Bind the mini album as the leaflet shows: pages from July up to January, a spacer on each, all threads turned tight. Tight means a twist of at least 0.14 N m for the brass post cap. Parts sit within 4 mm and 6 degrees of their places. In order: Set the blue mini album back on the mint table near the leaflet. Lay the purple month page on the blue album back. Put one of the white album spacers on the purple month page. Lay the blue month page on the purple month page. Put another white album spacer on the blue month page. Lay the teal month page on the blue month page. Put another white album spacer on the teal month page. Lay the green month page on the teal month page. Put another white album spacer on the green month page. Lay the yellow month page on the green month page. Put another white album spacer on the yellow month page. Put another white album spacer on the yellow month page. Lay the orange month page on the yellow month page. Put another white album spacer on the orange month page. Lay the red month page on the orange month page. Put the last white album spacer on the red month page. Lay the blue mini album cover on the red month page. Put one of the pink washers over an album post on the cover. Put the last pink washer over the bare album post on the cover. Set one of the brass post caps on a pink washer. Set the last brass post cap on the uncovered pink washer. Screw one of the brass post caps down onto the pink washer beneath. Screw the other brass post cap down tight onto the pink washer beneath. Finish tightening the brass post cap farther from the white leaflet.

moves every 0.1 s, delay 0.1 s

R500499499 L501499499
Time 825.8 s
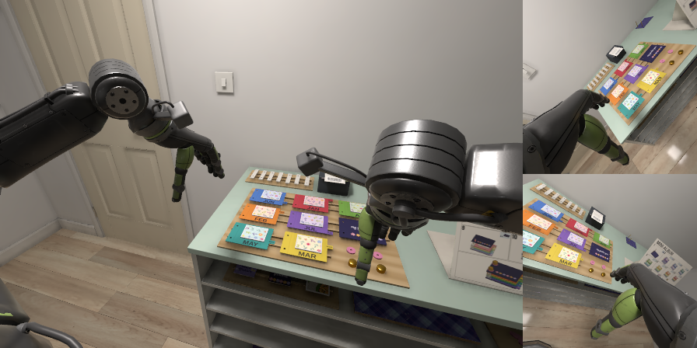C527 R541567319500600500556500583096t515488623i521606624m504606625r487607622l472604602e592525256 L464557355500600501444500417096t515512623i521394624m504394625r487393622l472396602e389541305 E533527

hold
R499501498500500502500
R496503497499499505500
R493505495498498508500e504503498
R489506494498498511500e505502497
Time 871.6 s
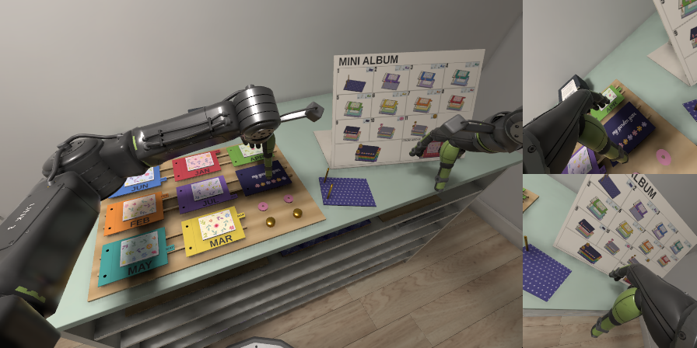C545 R591590346500600500505500600096t515490624i524604625m506604625r490540567l479539560e626554256 L496594360506600503513502401096t515510624i521396625m504397625r488396622l473401605e422564317 E506546

R445498499500495500500 L447499511499497502500
R444498499501495500500 L447499512499497502500
R444498499501495500500 L447499511499496502500
R444499499500495500500e479499534 L448499511500496502500e468495482
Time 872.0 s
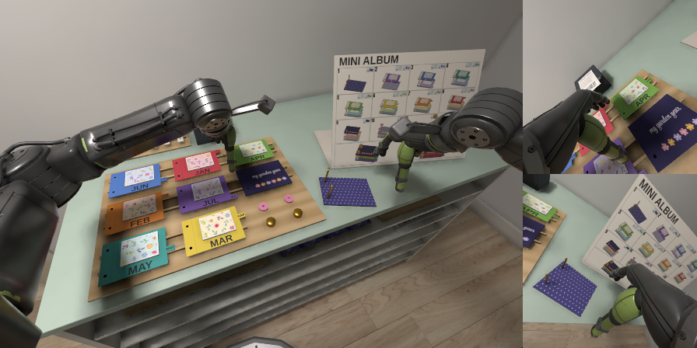C545 R568590346500600500498500600096t515490624i524604625m506604625r490540567l479539560e621555267 L473594365503600502518501402096t515510624i521396625m504397625r488396622l473401605e406564311 E506546

R444499499500495500500e476497535 L448499511500497502500
R444499499500495500500 L447498511500497502500e474500481
R445499499500495500500 L448499511499496502500
R445499499500495500500 L448499511499496502500
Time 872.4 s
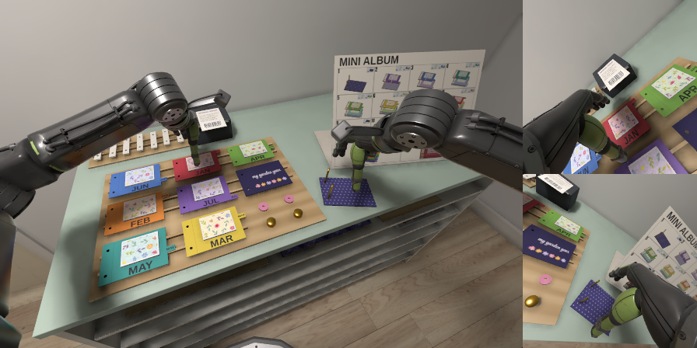C545 R543590346500600500491500600096t515490624i524604625m506604625r490540567l479539560e611555283 L450594370500600501523501403096t515510624i521396625m504397625r488396622l473401605e393563302 E506546

R445499499500495500500 L448499511500497502500
R445499499500496500500 L448499511500497502500
R446499499500496501500e460496526 L449498511500496502500
R446499499501495501500 L449498511500496502500e489494489
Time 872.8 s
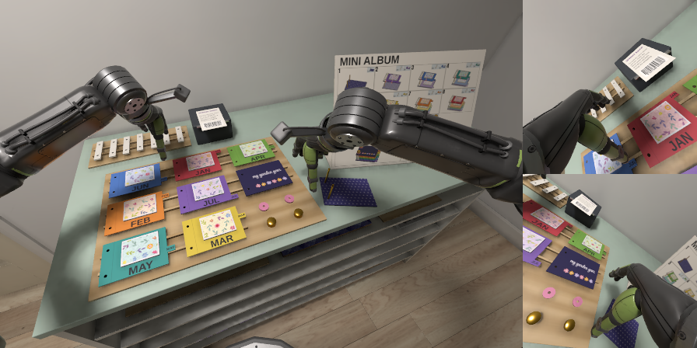C545 R519590346501600500484500599096t515490624i524604625m506604625r490540567l479539560e594556297 L427594376497600499528500404096t515510624i521396625m504397625r488396622l473401605e385562295 E506546

R446498499501495500500 L449498511500497502500e490494489
R445498499501495500500 L449498511500497502500e493496492
R446501499500495500500 L449499511500496502500e495497494
R447503499500495501500 L450499511500496502500
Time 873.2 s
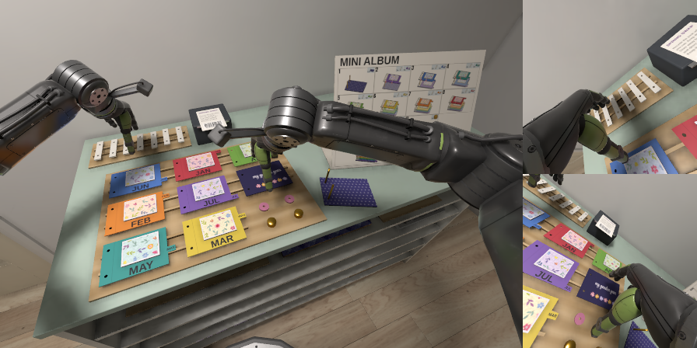C545 R495590346501600500476500597096t515490624i524604625m506604625r490540567l479539560e575553306 L404594381495600498533500406096t515510624i521396625m504397625r488396622l473401605e381560290 E506546

R449508499501495501500 L450501511500496502500
R451514498501495501500e457504504 L452505510500497502500
R459518498500496501500e462496502 L460510509500497502500
R467519499501497501500e469499500 L467512507500497502500
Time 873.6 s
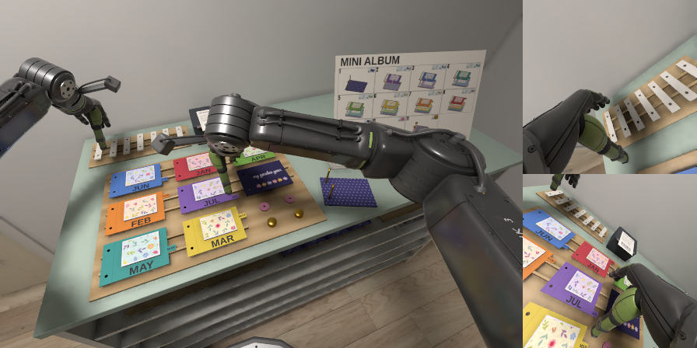C545 R472594346501600500469500595096t515490624i524604625m506604625r490540567l479539560e555554309 L381596386492600497538500407096t515510624i521396625m504397625r488396622l473401605e380559290 E506546

R477516499501498500500 L477512505
R485512499500498500500 L486509503500499501500
R492506499 L493505501
hold
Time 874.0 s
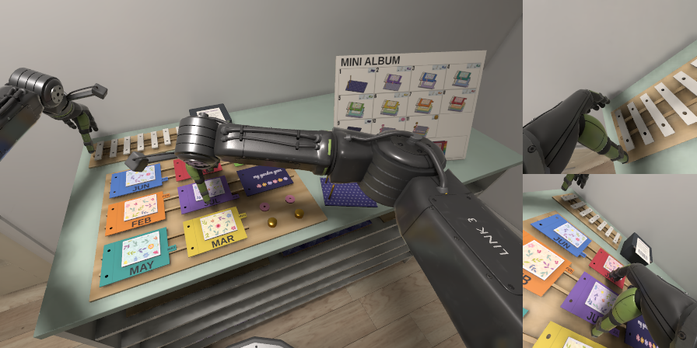C545 R460602346501600500465500594096t515490624i524604625m506604625r490540567l479539560e545555309 L370601389491600496541500409096t515510624i521396625m504397625r488396622l473401605e382560291 E506546

hold
hold
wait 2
R502499499
R503499499 L502498499
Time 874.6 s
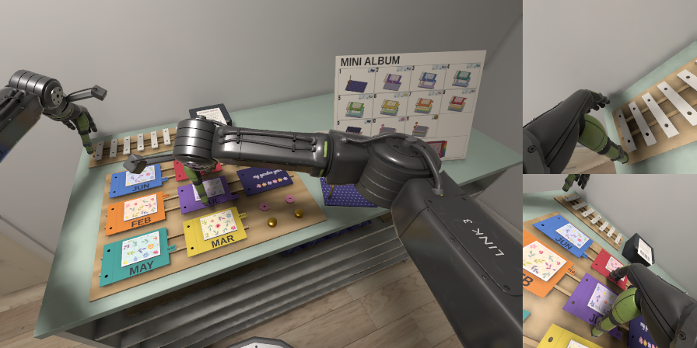C545 R460602346501600500465500594096t515490624i524604625m506604625r490540567l479539560e544556309 L369602389491599496541500409096t515510624i521396625m504397625r488396622l473401605e382561292 E506546

L503498499
hold
hold
R503504499
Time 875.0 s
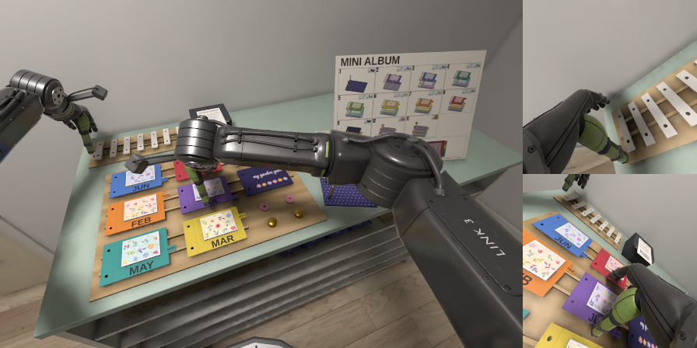C545 R460602346501600500465500594096t515490624i524604625m506604625r490540567l479539560e545556309 L369602389491599496541500409096t515510624i521396625m504397625r488396622l473401605e382561292 E506546

R506510499
R505514499
R503515499
R502513499
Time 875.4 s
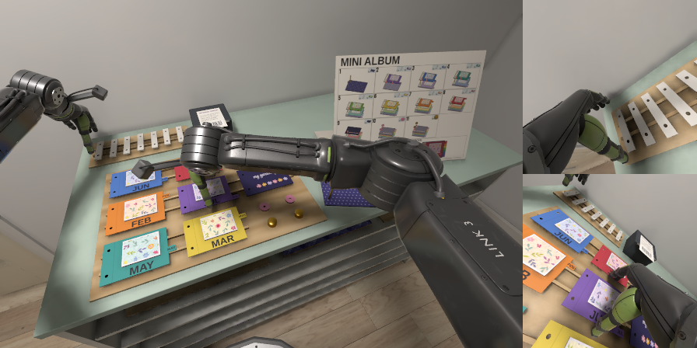C545 R461606346501600500465500594096t515490624i524604625m506604625r490540567l479539560e546558309 L369602389491599496541500409096t515510624i521396625m504397625r488396622l473401605e382561292 E506546

R501509500
R501504499
hold
hold
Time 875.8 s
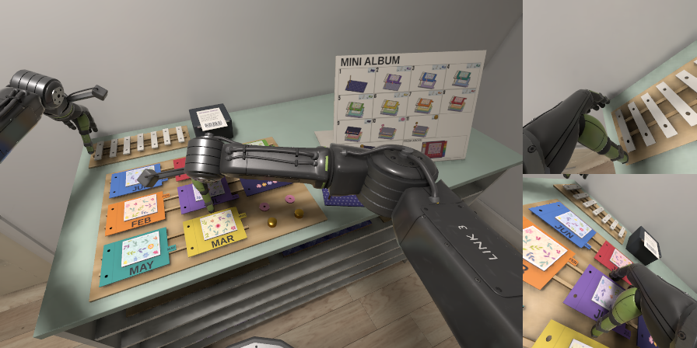C545 R462611346501600500465500594096t515490624i524604625m506604625r490540567l479539560e546561309 L369602389491599496541500409096t515510624i521396625m504397625r488396622l473401605e382561292 E506546

hold
Rt500513500i500488500m500488500
R501499499
Rt500512500i500489499m500487500
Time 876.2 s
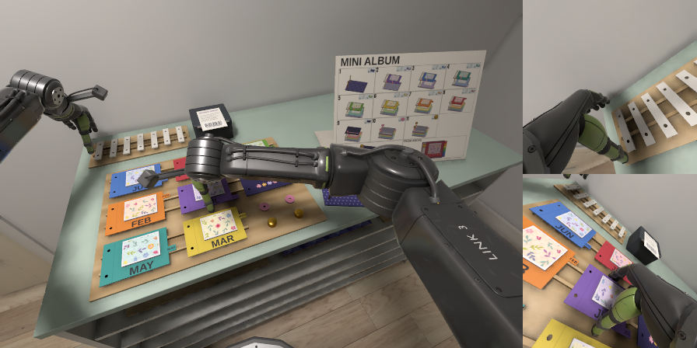C545 R462611346501600501465500594090t515494624i523597626m506600625r490540567l479539560e546561309 L369602389491599496541500409096t515510624i521396625m504397625r488396622l473401605e382561292 E506546

R501499499t500501502i500502500m500503500
Rt500505503i500500502m500503501r500500498l500501498
Rt501509502i499496503m500502501r500500497l500500497
hold
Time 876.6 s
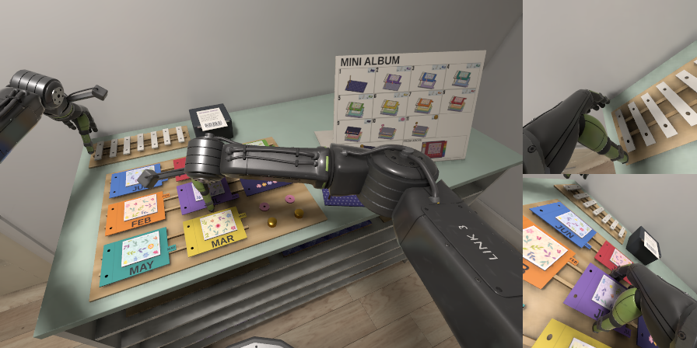C545 R462611346501600500465500594087t515496625i524599626m506597625r490540566l479539559e546561309 L369602389491599496541500409096t515510624i521396625m504397625r488396622l473401605e382561292 E506546

R501498500i499492501m500497500r500500497l500500497
R501492499r500500497
R501484499t500509501l501501498
R504475499t500508500i500498500m500497500r500500497l501501498 L501498498
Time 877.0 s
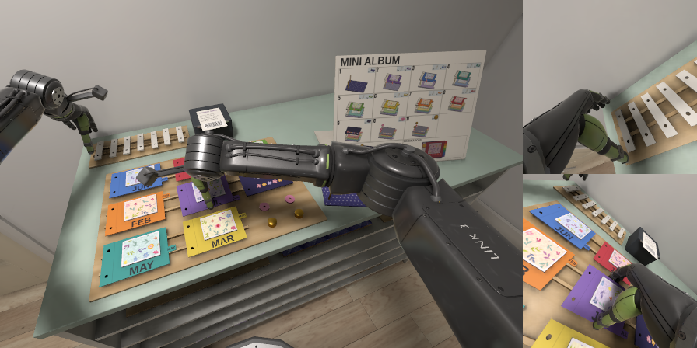C545 R462609346501600500465500594077t516502627i523592627m506595626r491540562l479540555e546560309 L369602389491599496541500409096t515510624i521396625m504397625r488396622l473401605e383561292 E506546

R510467500501502501500i500501500r500500497l500501498e506481502
R522468499500504500500t500491498i501502499m500496500r499501505l500499505e515480502
R520480499500503500500t500493498 Le500498500
Rt500495498
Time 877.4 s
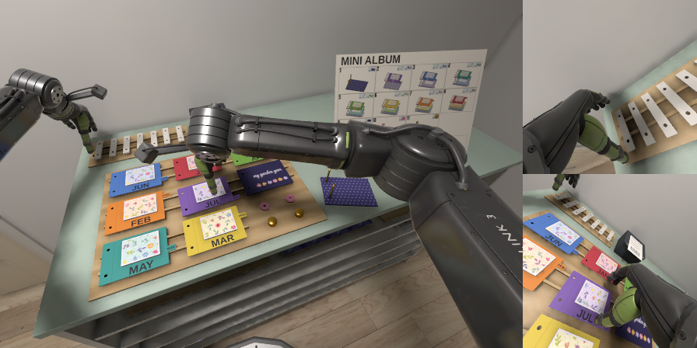C545 R468596346500600501469499595074t515503626i523592626m506592626r490540562l479539556e551552310 L370601389491599496541500409096t515510624i521396625m504397625r488396622l473401605e382560292 E506546

Ri500498499r500500502l500500502
Rt500502500
Rt500504501i500499500m500497500
Rt500501500i500499500m501500500
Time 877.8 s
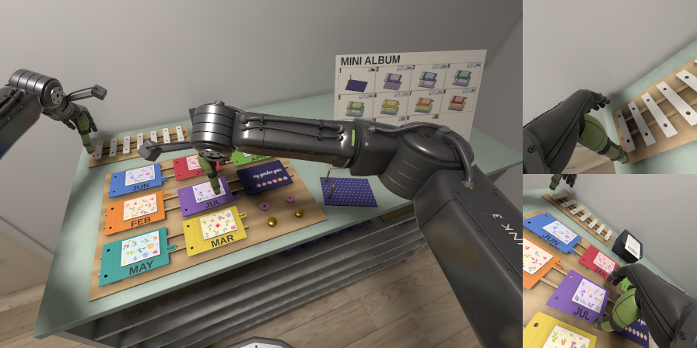C545 R468596346500600501469499595074t515502625i524591625m506590626r490540566l479539560e552552310 L369602389491599496541500409096t515510624i521396625m504397625r488396622l473401605e382560291 E506546

R500500498t500491500i500509500m500510500
R497503498500498500500t500486499i500513500m500515500
R494506497500497500500
R491509496500496500500t500495499
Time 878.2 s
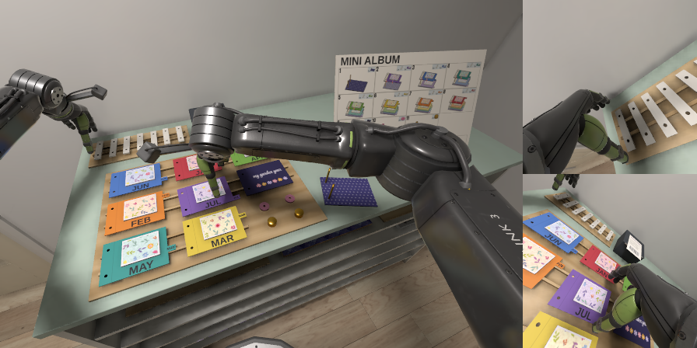C545 R467597346500600501467500594094t515493624i524601625m506601626r490540566l479539560e552552310 L369601389491599496541500409096t515510624i521396625m504397625r488396622l473401605e382560291 E506546

R490510495500496501500
R492508495500497501500
R495505497500498500500
R498502498
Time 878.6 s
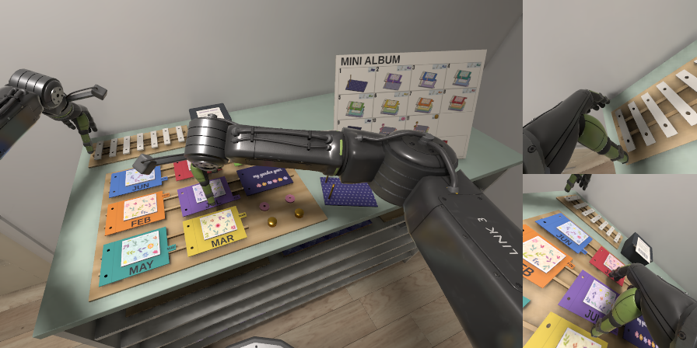C545 R463601344500600500462500593096t515490624i524604625m506604626r490540566l479539560e549555309 L369601389491599496541500409096t515510624i521396625m504397625r488396622l473401605e382560291 E506546

hold
hold
R501505499
R501511499500499500500
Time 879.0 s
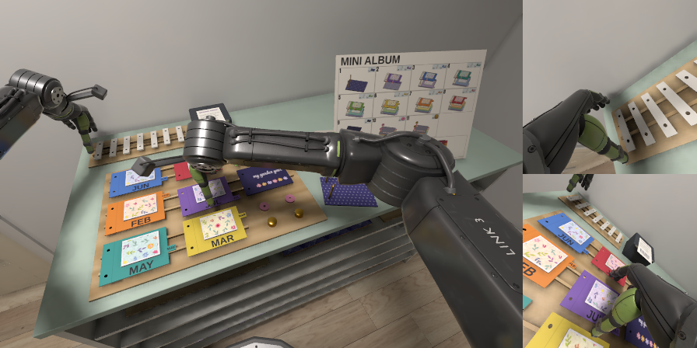C545 R463602344500600500462500592096t515490624i524604625m506604626r490540566l479539560e549555309 L369601389491599496541500409096t515510624i521396625m504397625r488396622l473401605e382560291 E506546

R501514500
R501515500
R501513499
R501509498501500501500
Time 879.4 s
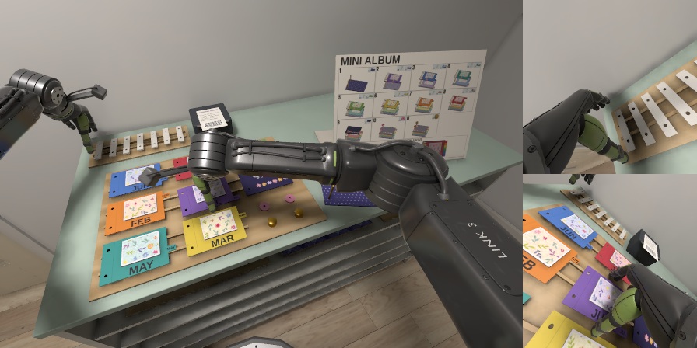C545 R463609344500600500461500592096t515490624i524604625m506604626r490540566l479539560e549559309 L369601389491599496541500409096t515510624i521396625m504397625r488396622l473401605e382560291 E506546

R501504499
R501501499500500500500
hold
hold
Rt500511501i500487501m500489500
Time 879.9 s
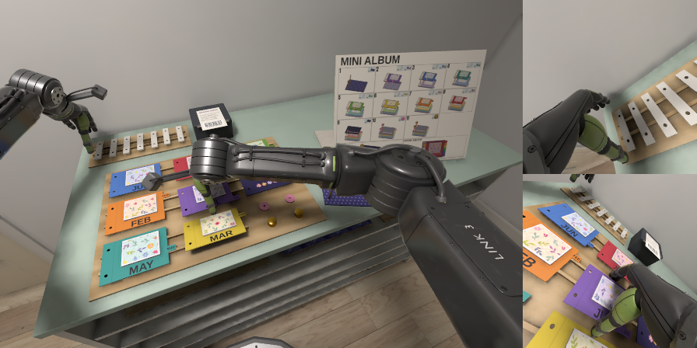C545 R463610345500600501461499592096t515490624i524604625m506604625r490540566l479539560e549561309 L369601389491599496541500409096t515510624i521396625m504397625r488396622l473401605e382560292 E506546

hold
Rt500513501i500489500m500489500
Rt500502501i500502500m500502500
Rt500507502i499500501m500501500r500500498l500500498
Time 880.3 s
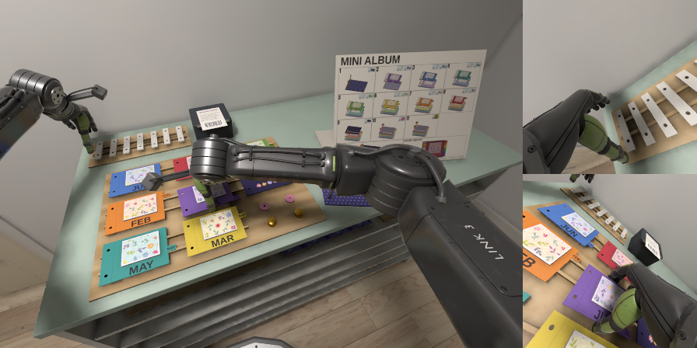C545 R463610345500600501461499592087t515495624i524596625m506597625r490540566l479539560e549561309 L369602389491599496541500409096t515510624i521396625m504397625r488396622l473401605e382560291 E506546

Rt500512503i499496502m500498501r500500497
R501496499l501500497
R501488499t500511501i500492501m500494500r500500497l501501497
R503478500500501500500r500500497e501487501
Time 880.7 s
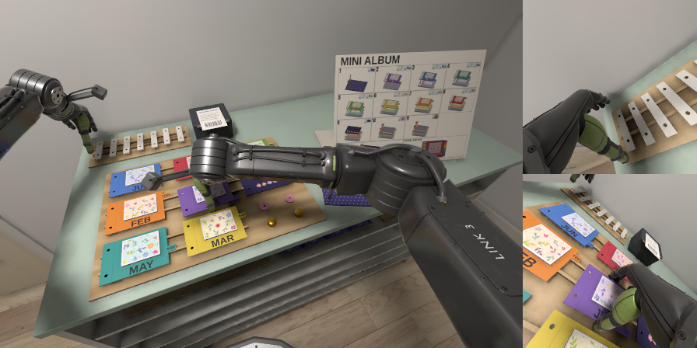C545 R463610344500600500461499592087t515497625i524598626m506599626r490540564l479539557e549560309 L369601389491599496541500409096t515510624i521396625m504397625r488396622l473401605e382560292 E506546

R506469500m500494500r500500497l501500498e502480502
R516466499500503500500i499494501r500500497l500500498
R530469499500505500500
R542476501500506500500t501512502m500496500r500501497l500500498
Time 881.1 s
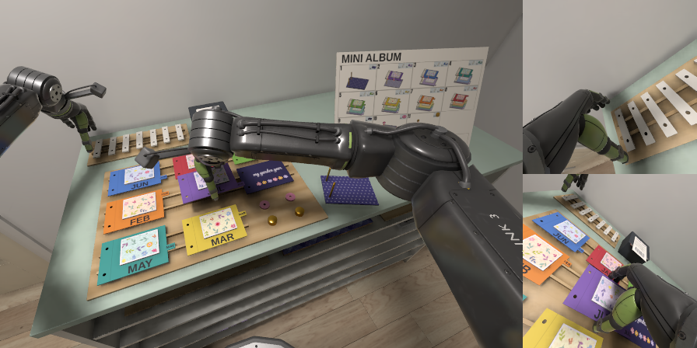C545 R468596344500600501464499593086t515496625i524597626m506597625r490540560l479540554e552552310 L369600389491599496541500409096t515510624i521396625m504397625r488396622l473401605e382559292 E506546

R550489502500507500500
R552496502500507500500r500501498l500501498e543499494
R553499501500506500500e543499490
R553499501500506500500e543499488
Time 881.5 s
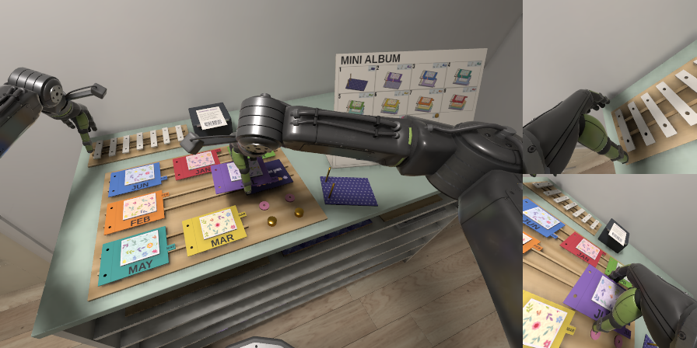C545 R489592346500600501474499597086t515496625i523597626m506597625r490541558l479540552e569551308 L369601389491599496541500409096t515510624i521396625m504397625r488396622l473401605e382560291 E506546

R554500501499507500500r499501499l500501499
R553498501499507500500
R553499501500506499500
R553499502500506499500i500493501r500502499
